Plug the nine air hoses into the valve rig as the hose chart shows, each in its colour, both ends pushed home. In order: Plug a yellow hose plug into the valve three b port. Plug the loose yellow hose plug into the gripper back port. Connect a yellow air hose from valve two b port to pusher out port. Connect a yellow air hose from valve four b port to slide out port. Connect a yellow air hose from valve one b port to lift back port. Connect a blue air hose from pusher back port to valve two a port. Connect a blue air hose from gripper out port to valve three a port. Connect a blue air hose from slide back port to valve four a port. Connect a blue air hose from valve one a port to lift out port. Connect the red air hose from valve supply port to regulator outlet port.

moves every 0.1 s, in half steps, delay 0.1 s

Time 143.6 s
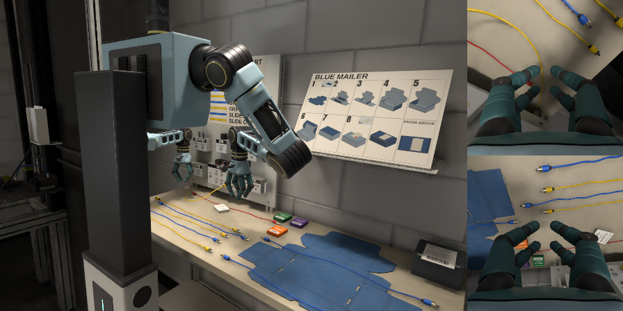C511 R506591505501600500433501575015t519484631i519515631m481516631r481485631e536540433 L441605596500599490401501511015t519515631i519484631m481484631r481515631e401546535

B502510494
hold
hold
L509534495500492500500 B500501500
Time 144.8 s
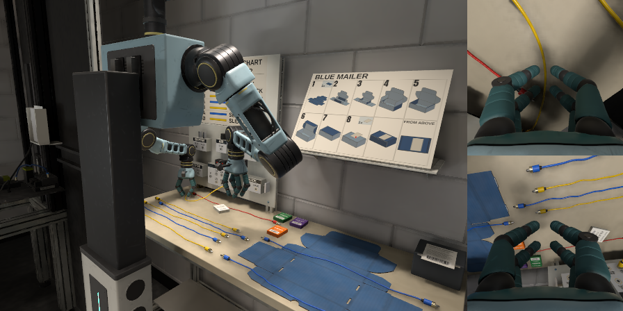C511 R504591507500600500435500576015t519484631i519515631m481516631r481485631e531540436 L444626599499599490400499504015t519515631i519484631m481484631r481515631e407545543

hold
Lt500495500i500505500m500505500r500495500
hold
Lt500495500i500505500r500495500
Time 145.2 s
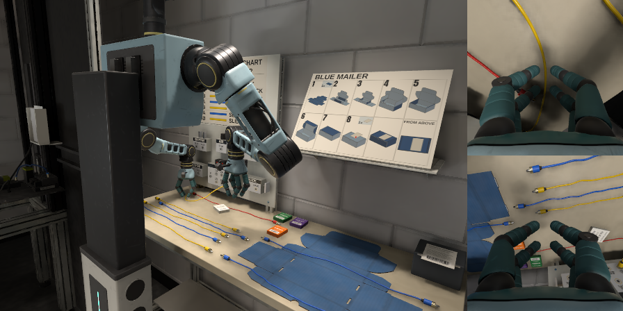C511 R504591507500600500435500576015t519484631i519515631m481516631r481485631e531540436 L444626599499600490400500504013t519514631i519485631m481485631r481515631e407545543

Lt500495500i500505500m500505500r500495500
Lt500495500i500505500m500505500r500495500
Lt500495500i500505500m500505500r500495500
Lt500495500i500505500m500506500r500495500
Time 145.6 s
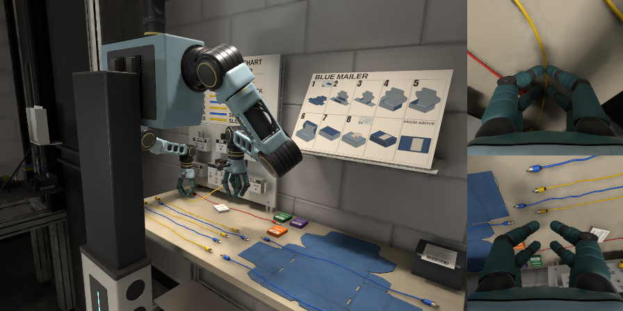C511 R504591507500600500435500576015t519484631i519515631m481516631r481485631e531540436 L444626600500600490400500504000t519507631i519491631m481489631r481508631e407545543

Lt500495500i500506500m500506500r500495500
Lt500494500i500507500m500506500r500495500
Lt500495499i500508499m500507499r500495500
Lt500496498i500506497m500505498r500496498
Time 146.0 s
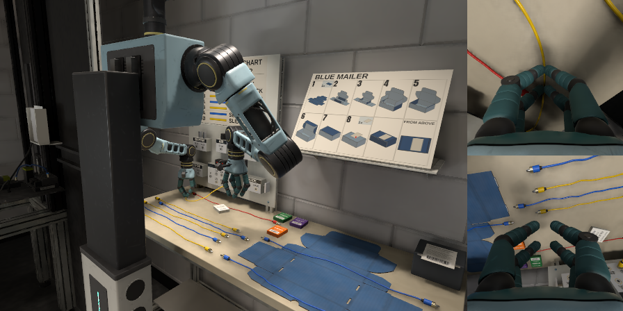C511 R504591507500600500435500576015t519484631i519515631m481516631r481485631e531540436 L444626600500600491400500504000t519505633i519492634m481492633r481505632e407545543

Lt500491496i500514494m500512495r500489495
Lt500485493i500522489m500520490r500481490
Lt500480489i500529483m500528484r500474484
L496500496t500480489i500530482m500528484r500474484
L495484491
L493470484m500528484
L494468462
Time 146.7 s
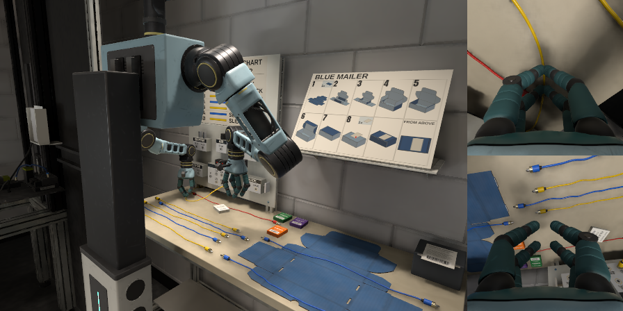C511 R504591508500600500435500576015t519484631i519515631m481516631r481485631e531540436 L444625599499600490400500504000t519503632i519493633m481493632r481503632e406545543

L490480432
L487492396
L485498374t500501499i500503498m500503499r500501499
L482500365
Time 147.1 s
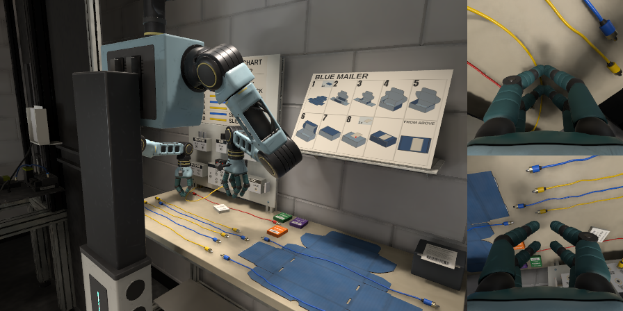C511 R504591508500600500435500576015t519484631i519515631m481516631r481485631e531540436 L442621587499600491400500504000t519503632i519493633m481493632r481503632e399549533

L484502372e454512403
L487514402r500498499
L492524433t500493497i500511495m500511495r500490496
L495522466t500492496i500513494m500512494r500488495
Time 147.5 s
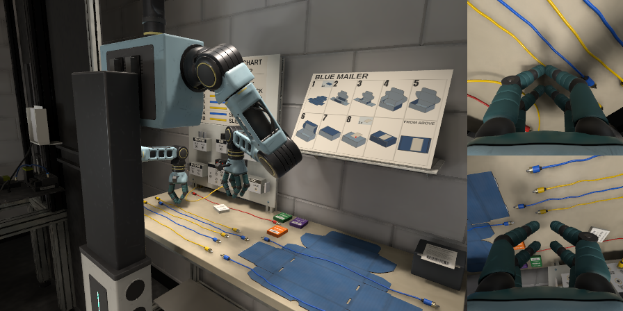C511 R504591507500600500435500576015t519484631i519515631m481516631r481485631e531540436 L439623566499600491400500504000t519506632i519493633m481493633r481506632e390552516

Li500512494
L499502496i500513494m500512494r500489495
Lt500491496i500515492m500514493r500486493
Lt500490495i500516491m500516492r500485492
hold
